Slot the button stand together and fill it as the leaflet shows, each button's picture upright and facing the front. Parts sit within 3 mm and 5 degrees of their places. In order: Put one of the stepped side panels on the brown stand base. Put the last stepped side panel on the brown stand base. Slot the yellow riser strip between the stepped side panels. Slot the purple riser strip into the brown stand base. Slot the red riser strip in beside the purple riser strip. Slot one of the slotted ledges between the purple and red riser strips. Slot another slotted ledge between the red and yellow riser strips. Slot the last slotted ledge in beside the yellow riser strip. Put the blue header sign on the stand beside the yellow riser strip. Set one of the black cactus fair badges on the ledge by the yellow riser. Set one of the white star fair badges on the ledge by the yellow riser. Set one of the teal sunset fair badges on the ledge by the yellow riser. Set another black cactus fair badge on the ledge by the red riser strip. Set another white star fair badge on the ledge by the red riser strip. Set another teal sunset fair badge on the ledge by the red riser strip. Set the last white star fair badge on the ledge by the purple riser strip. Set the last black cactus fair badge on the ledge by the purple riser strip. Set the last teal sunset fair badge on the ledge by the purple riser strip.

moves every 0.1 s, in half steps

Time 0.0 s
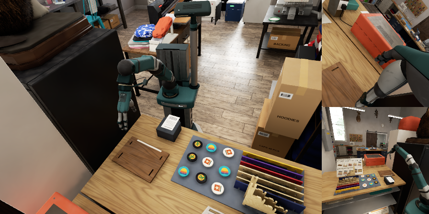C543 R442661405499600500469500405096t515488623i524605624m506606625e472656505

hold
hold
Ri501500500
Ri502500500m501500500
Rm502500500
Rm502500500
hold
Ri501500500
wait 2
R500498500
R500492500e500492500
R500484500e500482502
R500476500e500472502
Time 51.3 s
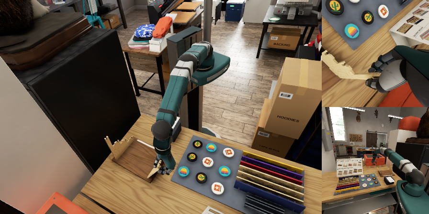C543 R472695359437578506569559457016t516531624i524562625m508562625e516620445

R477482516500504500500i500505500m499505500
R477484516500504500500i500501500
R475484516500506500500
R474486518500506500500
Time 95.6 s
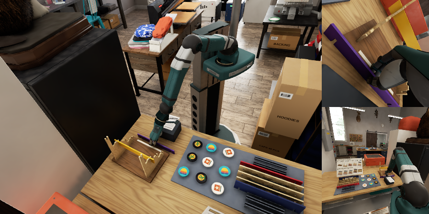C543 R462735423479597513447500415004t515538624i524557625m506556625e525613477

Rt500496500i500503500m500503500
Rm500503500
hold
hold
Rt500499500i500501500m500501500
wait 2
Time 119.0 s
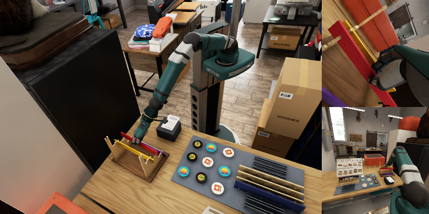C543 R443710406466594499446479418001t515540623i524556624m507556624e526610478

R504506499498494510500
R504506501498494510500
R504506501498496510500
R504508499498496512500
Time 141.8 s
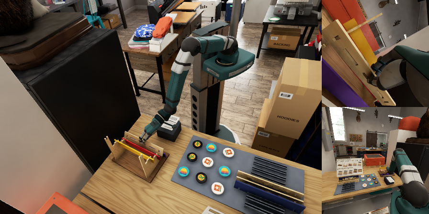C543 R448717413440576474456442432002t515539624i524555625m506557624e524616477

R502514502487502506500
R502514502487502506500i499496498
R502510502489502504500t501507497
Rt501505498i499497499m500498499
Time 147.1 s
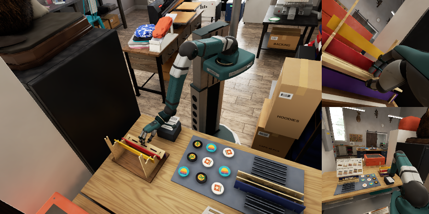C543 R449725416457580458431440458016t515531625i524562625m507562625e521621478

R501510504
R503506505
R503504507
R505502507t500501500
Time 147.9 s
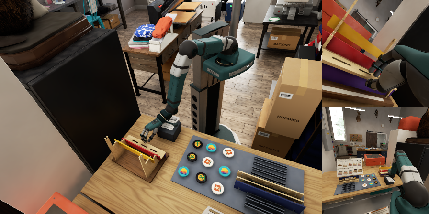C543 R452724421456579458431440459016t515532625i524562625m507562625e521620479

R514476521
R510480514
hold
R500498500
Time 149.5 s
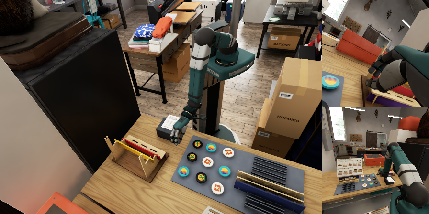C543 R498711401475578442437442449014t515533625i524561625m507561625e540603470

R592500454495484493500
R592500452495482493500
R592500454495484493500
R592500454495482493500
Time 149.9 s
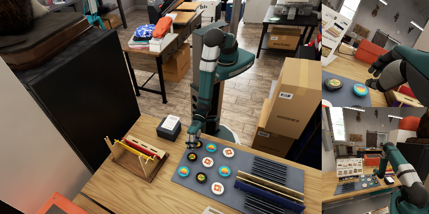C543 R518711391487577437441443443014t515533625i524561625m507561625e549603464

R592500454495482493500
R592500454495482493500
R592500454495484493500
R592500454497484493500
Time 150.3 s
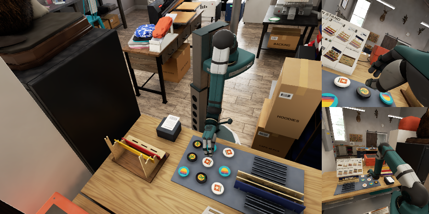C543 R538711381499575434446444438014t515533625i524561625m507561625e558604459

R592498454498484491500
R592498454498484491500
R592500454497484493500
R592502454497484493500
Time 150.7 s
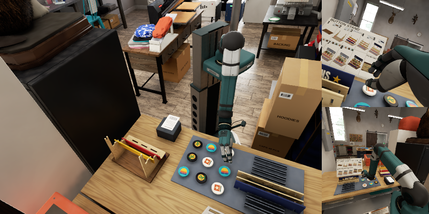C543 R558711371511573433451446432014t515533625i524561625m507561625e568605455

R592508454498484491500
R590514455498486491500
R590520455498486491500
R589526457499486494500
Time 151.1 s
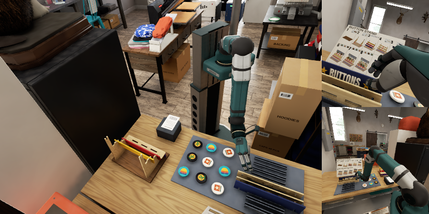C543 R578714361523571434455448428014t515533625i524561625m507561625e577611451

R587528457499486494500
R583528458499488492500
R567524468499490494500
R549516476499494496500
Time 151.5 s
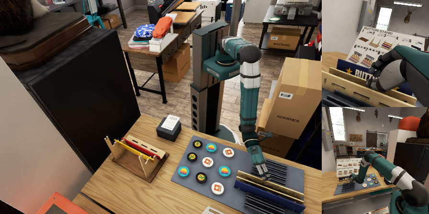C543 R594720352532570436459449424014t515533625i524561625m507561625e585619447

R526508489
hold
R502498500500500500500
R500498500
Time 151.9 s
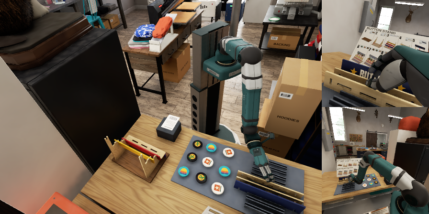C543 R596721352533570436459450424014t515533625i524561625m507561625e587621446

R500502500
R498514500
R498526500
R498526500500500502500
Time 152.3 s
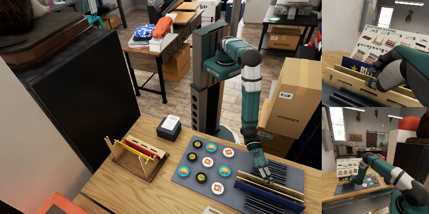C543 R596724352533570436459450424014t515533625i524561625m507561625e587624445

R500522500
R500518500
R500518502
R500518500
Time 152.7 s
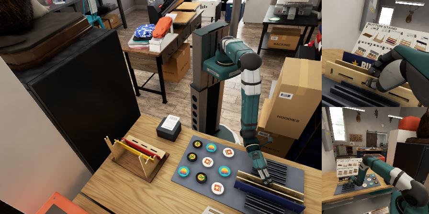C543 R596728352532570436460449424014t515533625i524561625m507561625e587627444

R500518500
hold
R500502500
hold
hold
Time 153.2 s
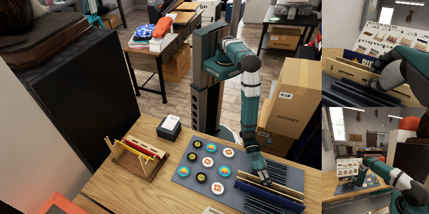C543 R596730351532570436460449424014t515533625i524561625m507561625e587630444

Rt500505500i500495500m500495500
hold
hold
Rt500506498i499497499m500499499
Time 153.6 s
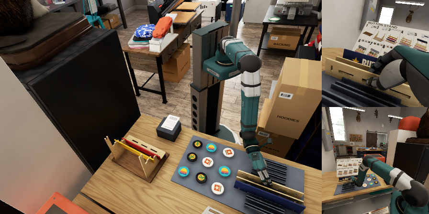C543 R596730352532570436460449424007t515535625i524558626m507557625e587630444

Rt501513495i498495497m499497497
Ri498494497m499497498
R500494500t501511496i499493498m500497499
R500486500t501514495i499490497m500495499
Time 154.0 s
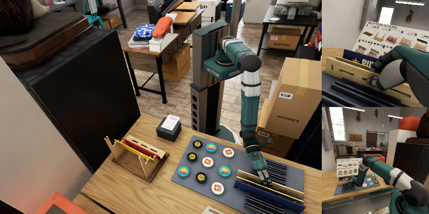C543 R596730352533570436460449424003t516538624i524558625m506555624e587629444

R500480500t501518493i498488496m500493497
R500478500m499494498
R489472514502502500500t501516494i498490496m500496498
R470454541504504503500t502513495i499494498
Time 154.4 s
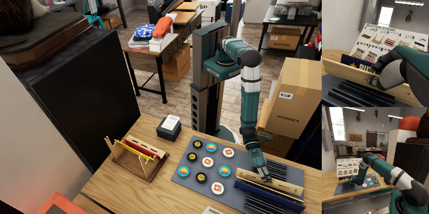C543 R594724354532571437459450424001t515539624i523555625m506555624e586624445

R450446560505506505500t502512496i499495498m500496498
R437452564509508508500t502511496i499496498
R430462562512508510500t501510497i499496499m499497499
R428464560514510511500t501509497
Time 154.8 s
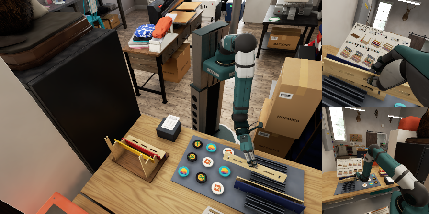C543 R580714368523577440457453423002t515538624i523556625m506555624e580608452

R428462562514510511500
R428464562514510511500
R426464562514510511500t501508498i500497499
R426464562515510509500t501507498m500498499
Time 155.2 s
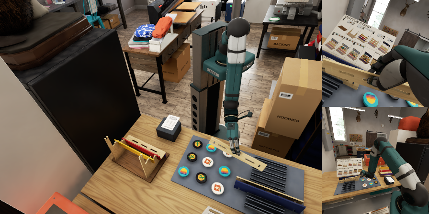C543 R564706382513584447455457422002t515538624i523556625m506555624e573594461

R424462561515512509500t501506498
R424462561517512509500i500498499
R424464561517512507500t501505499
R423464563517512507500t501504499i500499500m500498499
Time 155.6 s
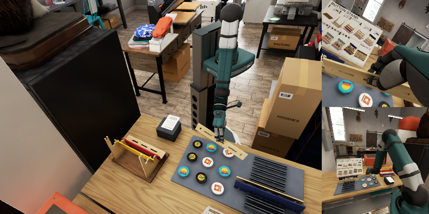C543 R548698396503590456450463421003t515538624i524556625m506555624e568582474

R420468560517514507500t501505498i499498499
R415478555517514505500
R410490548517514505500
R405504543517514505500t501507498i500497499m500497498
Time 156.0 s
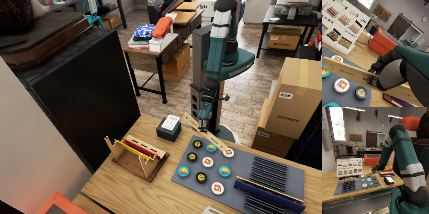C543 R529694407496594467443471423003t515538624i523556625m506555624e564576485

R401514539518514503500t501511497i499495499m500495498
R400520536516514503500t501513496i499494498m500494497
R400520535516512503500t501513496
R400520535516512501500t501511496i499495498
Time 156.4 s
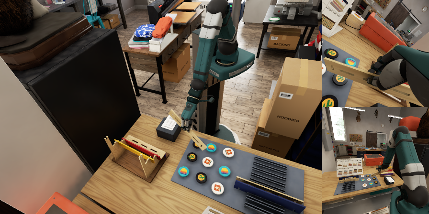C543 R509699415492598480436480426001t515539624i524555625m506555624e556578486

R400522536516512499500t501509497i499496499m499495498
R398520534516510499500t501508498i500497499m499496498
R400520535516510501500t500507498
R402522537514508499500t500506498i500497499m500497498
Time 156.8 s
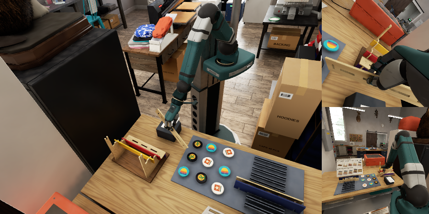C543 R487704423492599493431489429002t515538624i524556625m506555624e546582487

R402520537514508499500t500505499i499498500m500498499
R400520536515508497500i499499500
R413518533513506496500t500504499
R433514524509504498500t500503499m500499500
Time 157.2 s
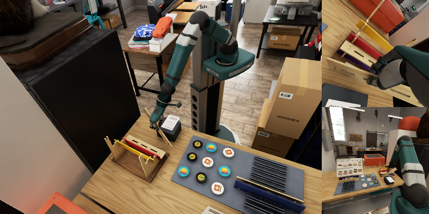C543 R468708430495600503427499432003t515538625i523556626m506555624e536590487

R456514516506502501500i500499499
R482520509t500502499m500500501
R493522507502498502500
R489518506503494505500
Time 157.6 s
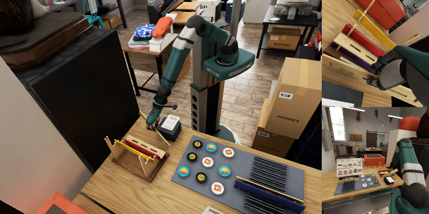C543 R463713432494600506427500431004t515537624i524556625m506556625e532594487

R484516507505492505500t501503499m500498499
R484516509505492505500t501504499i500499500m500497498
R484516507505492507500
R485516505507490507500t500505499i500498500
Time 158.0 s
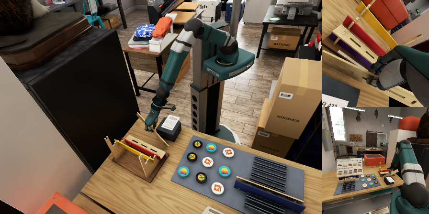C543 R460716433489599510432500427003t515538624i524556625m506556625e529597486

R483518503507490507500
R483518503505492507500
R485520503505492507500t500503499i500499500m500498499
R484518501505490507500t500502499m500499499
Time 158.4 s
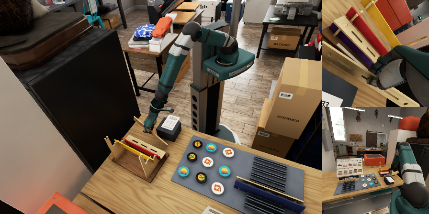C543 R456720434484598513437500422003t515538624i524556626m506556625e527601486

R486520501505490507500m500499500
R486520501505490507500t500501500
R486520499505490507500
R486522497505490507500m500500499
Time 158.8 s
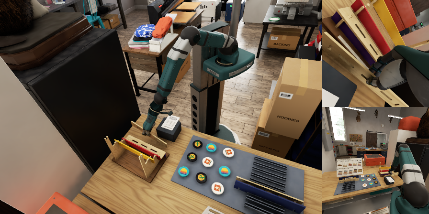C543 R452725434477596516443500418004t515537625i524556626m506556625e524605484

R489522496505490507500i500500499
R489522496504492509500
R491520496503492507500
R492516497503494505500m500498500
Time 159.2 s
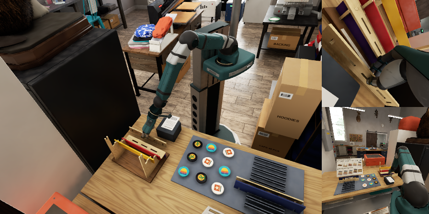C543 R450730433471594517449500414004t515537625i524556625m506557624e522610483

R496514497501494504500t501504498i499498500
R496512497501496504500t501505498m500497499
R496508497501496504500
hold
